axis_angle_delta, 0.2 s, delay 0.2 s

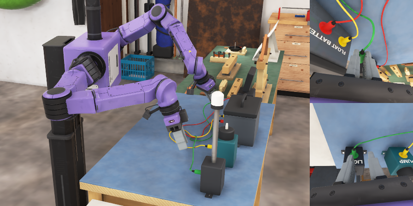R 457 -441 996, 34 0 -94, 0 100 0, 32. L 576 50 978, 43 31 -85, -57 82 1, 13. Base. Camera 496 -1659 1610, -10 93 -36, 99 11 0

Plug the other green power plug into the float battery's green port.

right position: 0.0 0.0 0.0
left position: -1.9 -8.5 -3.0; rotation: -0.09 0.21 -0.97 30.2; gripper: 0.0
